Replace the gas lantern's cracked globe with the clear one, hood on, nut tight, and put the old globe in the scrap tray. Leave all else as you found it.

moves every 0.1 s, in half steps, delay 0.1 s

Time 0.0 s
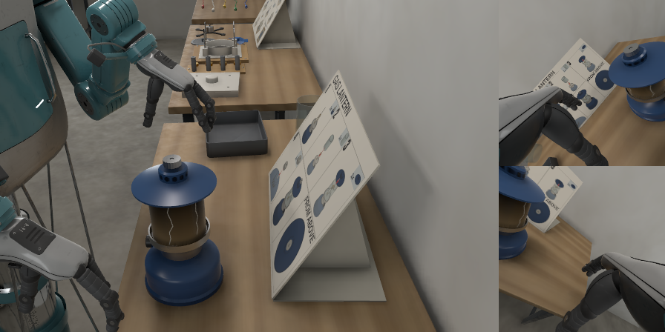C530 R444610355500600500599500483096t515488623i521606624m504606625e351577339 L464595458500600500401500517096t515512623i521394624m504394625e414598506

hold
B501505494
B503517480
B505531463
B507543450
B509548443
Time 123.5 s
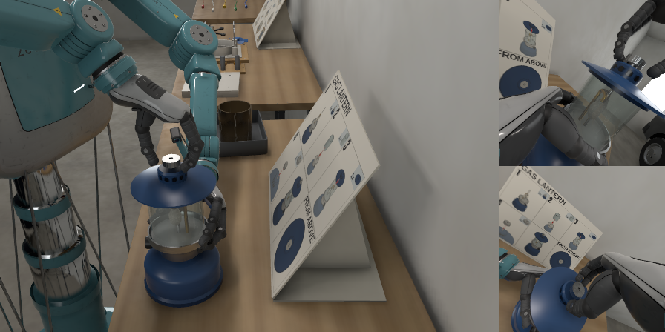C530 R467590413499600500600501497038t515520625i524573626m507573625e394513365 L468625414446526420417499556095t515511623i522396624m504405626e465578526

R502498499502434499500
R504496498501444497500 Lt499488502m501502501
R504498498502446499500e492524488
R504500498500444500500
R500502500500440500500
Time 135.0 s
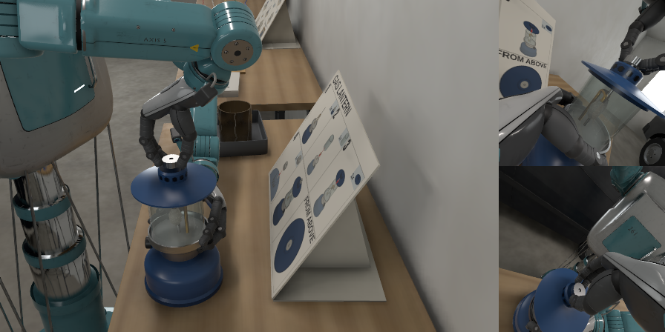C530 R469589413500600500408500539021t515531623i523566625m506567625e426531396 L468625414446526420417499556095t515511623i522396624m504406627e466578526

R498500501500506500500m500492498
R500500500500526500500
R499500498500548500500
R499500498499574498500e465498442
R499500498499596498500
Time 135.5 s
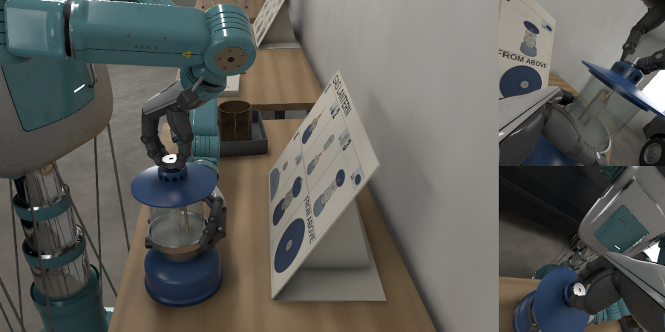C530 R468589413500600499426500568020t515531624i524565625m507566625e421532388 L468625414446526420417499556095t515511623i522396624m504405627e466578526

R499500498502606499500e430498412
R499500498502608499500
R501500497502606499500e418488424
R501500497502606499500
R501500497500608500500e424466448
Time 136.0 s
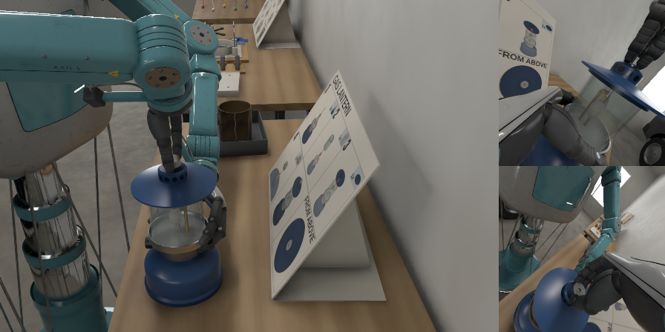C530 R468589413499600499514501599020t516531623i524565625m507566625e402529368 L468625414446526420417499556095t515511623i522396624m504405627e466578526

R501500497499604498500
R501500497501588497500e455444482
R501500497501570497500
R501500497499560498500e493426512
R501500497500558500500e503430521
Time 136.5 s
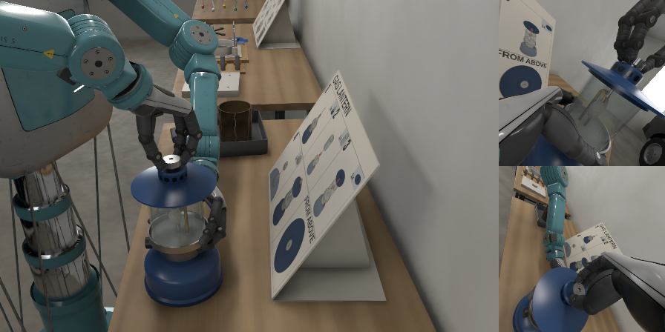C530 R468589413500600500579500562020t516531624i524565625m507566625e392514364 L468625414446526420417499556095t515511623i522396624m504405627e466578526

R499500498500556500500e502460513
R499502498500552500500e496502497
R501502497500552500500e497532488
R501502497498564501500e503546488
R501502497498586501500
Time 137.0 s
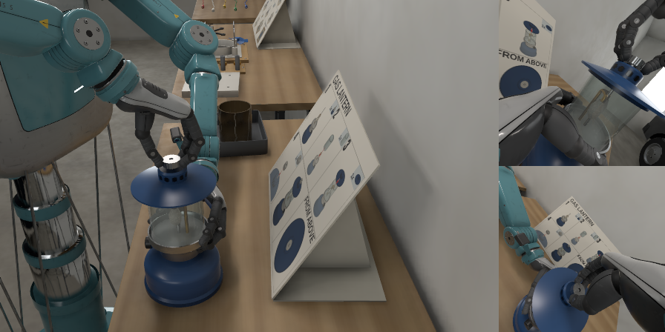C530 R468589413499600500599501514020t516531624i524565625m507566625e393515364 L468625414446526420417499556095t515511623i522396624m504405627e466578526

R501500497499600498500
R501500497499606498500e565504542
R501502497500608500500
R501500497498608501500e575502562
R499500498498606501500e572498570
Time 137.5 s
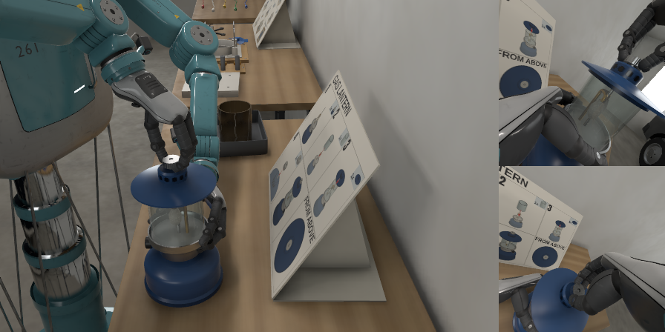C530 R468589413500600501569500427020t516529624i524564625m507565625e409518375 L468625414446526420417499556095t515511623i522396624m504405627e466578527

R499502498498606501500
R499502498498598501500e551514560
R499500498498578501500
R499500498498554501500e522500536
R499500498500526500500
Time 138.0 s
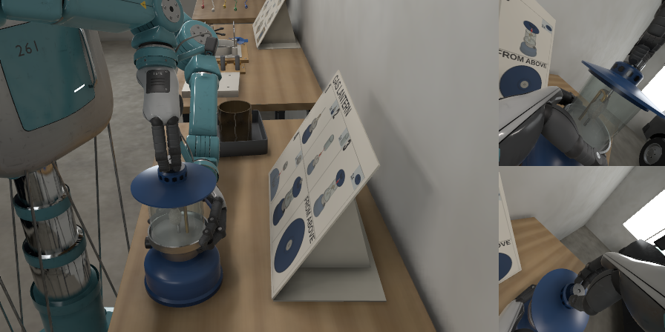C530 R468589413500600500498500400020t516529624i524564625m507565625e421520389 L468625414446526420417499556095t515511623i522396624m504405627e466578526

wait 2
Rt500508498i500498499m500497499
Rt500501500i500499500m500499500
Rt500499500i500501500m500501500
R499500498501494502500t500499500i500502500m500502500
R497502499501474502500t500499500i500503500m500503500
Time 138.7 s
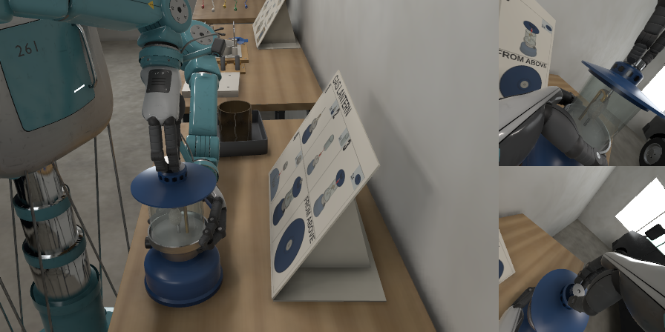C530 R468589413500600500496500400024t516527624i524565625m507566625e421519390 L468625414446526420417499556095t515511623i522396624m504405627e466578526

R497502499500450500500t500498500i500503500m500503500
R499500498500424500500t499494500i500506500m500505500e467480460
R500500500500404500500t499494500m500505500
R498500501502396499500t499495500i500504501e437478435
R497500499502394499500t499498500
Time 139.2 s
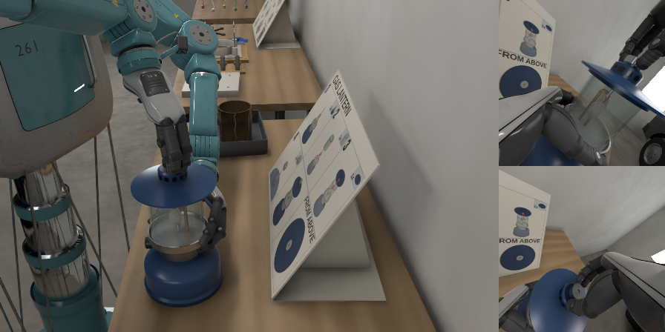C530 R468590413500600500562500422037t515520624i524572625m507572625e411515378 L468625414446526420417499556095t515511623i522396624m504405627e466578526

R498498501500394500500
R498498501500394500500t500501500e425498443
R499500498503398501500
R499500498503402501500e448490472
R500500500502416499500e471474492 Lt501488502i498524503m501502499
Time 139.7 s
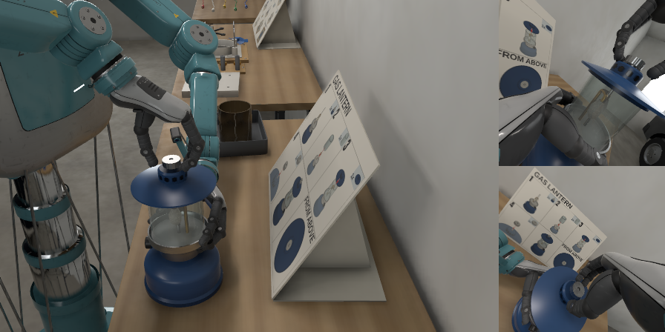C530 R467590413499600499600501506037t515521624i524573626m507573625e394513365 L468625414446526420417499556095t515511623i522396624m504405627e466578526

R502498499502434499500
R504498498502444499500
R504498498502446499500e492524488
R502498499500444500500
R499500498500442500500
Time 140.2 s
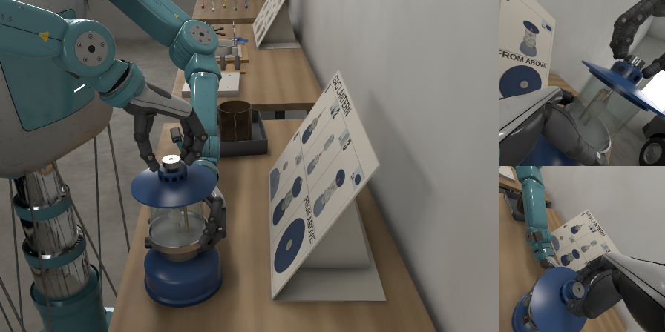C530 R468590413500600500582500558037t515521624i524573626m507573625e392515364 L468625414446526420417499556095t516510623i523396624m504406626e466578526

R500500500500440500500
R500500500500430500500
R500500500500414500500
R500502500500402500500e559538534
R501502502500396500500
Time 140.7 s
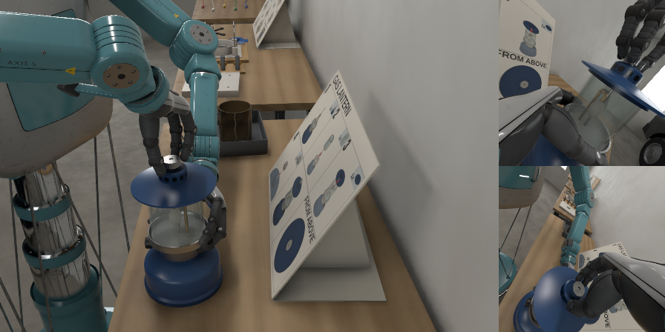C530 R468590412499600500524500597037t515521624i524573626m507573625e400528366 L468625414446526420417499556095t516510623i523396624m504406626e466578526

R504500503500394500500
R501500502500394500500e583512575
R501500502497394499500
R500500500497394499500
R500500500497400499500e560498582 Lt499488502m502502501
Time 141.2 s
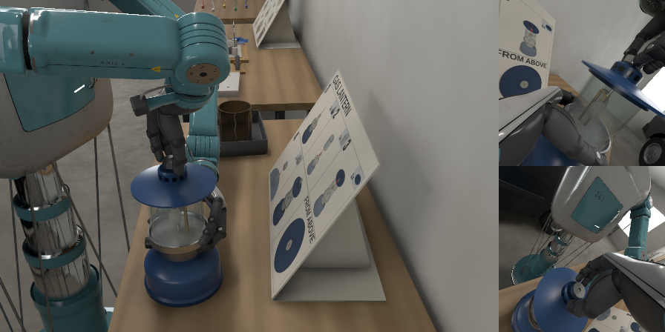C530 R468590413500600502433499574037t515521624i524573626m507573625e420533386 L468625414446526420417499556095t516510623i523396624m504406626e466578526

R502500499496418500500
R502498499496444500500
R501500497496472500500
R501500497
hold
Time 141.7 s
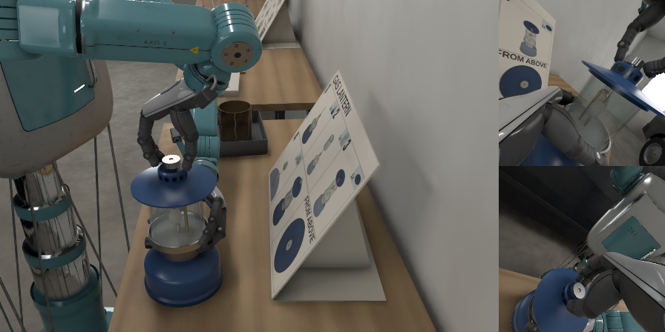C530 R468590413499600500408499539037t515521624i524573626m507573625e426532395 L468625414446526420417499556095t515510623i523396624m504406627e466578526

hold
Rt500504500i500494500m500496500
Rt500510500m500490500
Rt500510500i500493499m500490500
Rt500504500i500494500m500495500
R500500500500502500500t500499500i500499500m500499500
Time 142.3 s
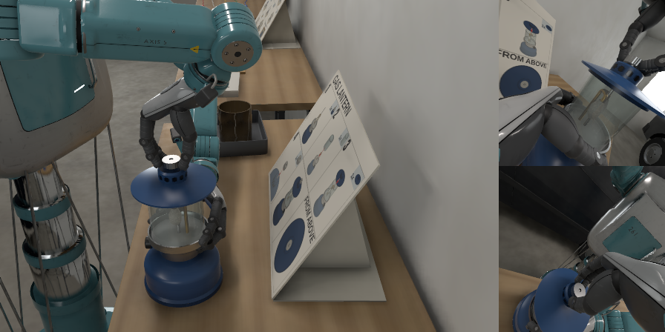C530 R468590413500600500408500539022t515528625i524566625m507566626e426532395 L468625414446526420417499556095t515510623i523396624m504406627e466578526

R500500500t500505498i499498499m499496498
Rt501512496i499495498m499493497
R500500500500506500500t501515496i499493498m499492497
R500498500500526500500t500509498i500496499m500494498
R500498500500548500500
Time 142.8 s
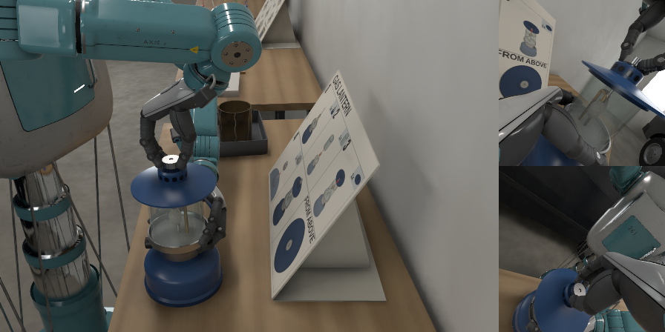C530 R468590413499600500410500543020t515530624i524564625m506566625e425532394 L468625414446526420417499556095t515510623i523396624m504406627e466578526

R500500500499574498500e463496442
R500500500499596498500t501510498i499496499
R500500500502606499500t501511497i499495499m499492497e431494413
R500500500502606499500t502513496i499494498m499491497
R500500500502606499500e418486424
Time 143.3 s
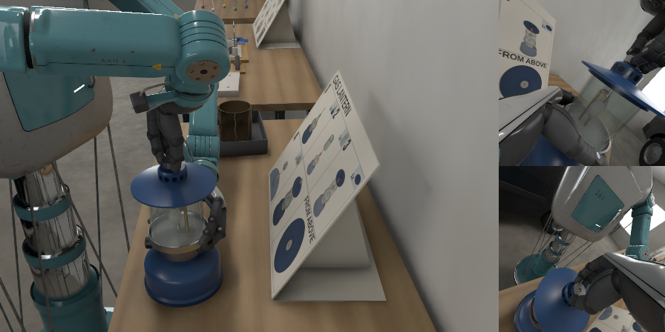C530 R468590413500600499466501594020t515530624i524564625m506566625e410531375 L468625414446526420417499556095t515510623i523396624m504406627e466578526

R502500499502606499500t501512496
R501500497502606499500m500492497
R501500497501602497500e437454462
R501500497499586498500
R501500497499570498500e476440496
